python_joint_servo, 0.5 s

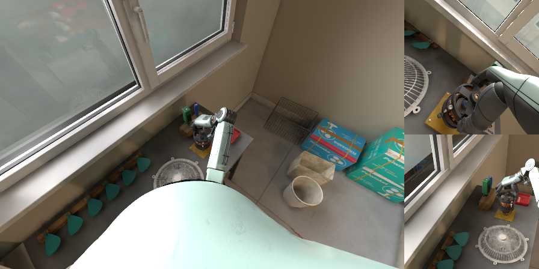R joints 21 18 91 32 -90 -57, 626 -80 155, 0 0 -100, 74 67 0, 93, tips 20 1 149, 31 113 150, 8 113 150, -13 50 69. Torso joints 766. Base. Head -8 56. Camera 101 -9 935, 56 -7 -83, -13 -99 0
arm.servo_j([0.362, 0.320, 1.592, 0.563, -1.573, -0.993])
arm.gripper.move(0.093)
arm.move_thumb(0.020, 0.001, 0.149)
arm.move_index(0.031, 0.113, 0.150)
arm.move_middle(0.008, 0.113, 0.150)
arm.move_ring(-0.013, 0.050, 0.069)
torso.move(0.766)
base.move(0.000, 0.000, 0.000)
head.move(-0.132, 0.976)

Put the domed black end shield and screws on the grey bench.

arm.servo_j([0.307, 0.367, 1.732, 0.550, -1.709, -0.851])
arm.gripper.move(0.078)
arm.move_thumb(0.021, 0.031, 0.148)
arm.move_index(0.030, 0.099, 0.151)
arm.move_middle(0.008, 0.100, 0.149)
arm.move_ring(-0.013, 0.051, 0.068)
head.move(-0.134, 0.977)
